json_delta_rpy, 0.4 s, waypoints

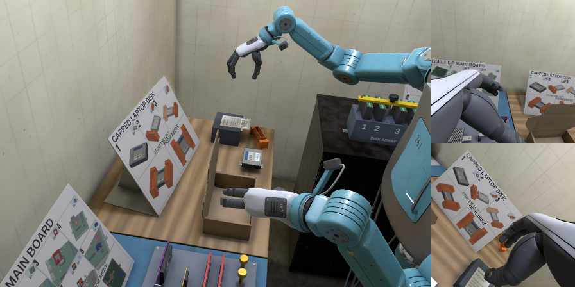R 556 -448 327, 0 0 -100, 100 0 0, 54, tips 15 12 124, 21 81 126, 4 81 125. L 532 192 376, 10 -77 -63, -99 -12 -1, 96, tips 15 12 123, 21 -106 124, 4 -106 125. Base. Camera 612 789 939, 1 -80 -59, -100 -7 7

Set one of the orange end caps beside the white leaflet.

{"right": {"position": {"x": 0.1, "y": 0.0, "z": -0.1}, "rotation": {"roll": 0.1, "pitch": 0.0, "yaw": 0.0}, "grip": 0.57, "thumb": {"thumb_x": 0.1, "thumb_y": -0.4, "thumb_z": 0.0}, "index": {"index_x": 0.0, "index_y": 0.2, "index_z": 0.0}, "middle": {"middle_x": 0.0, "middle_y": 0.2, "middle_z": 0.0}}, "left": {"position": {"x": 0.1, "y": -0.2, "z": 0.0}}, "base": {"forward": 62.0, "left": -95.0, "turn_left": 3.3}}
